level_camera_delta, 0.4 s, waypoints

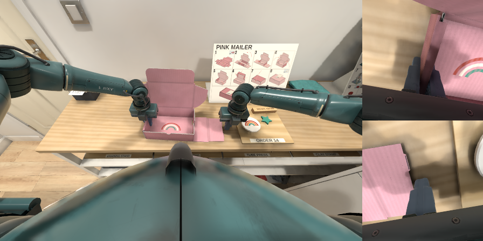R 222 524 359, 0 100 0, 100 0 -3, 0. L -160 523 383, 0 100 1, 100 0 -7, 9. Base. Head 0 53. Camera 1372, 0 80 61, 100 0 0

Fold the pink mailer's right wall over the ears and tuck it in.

R501523502500501500501 L499509499499499500498 B500500500 E500500
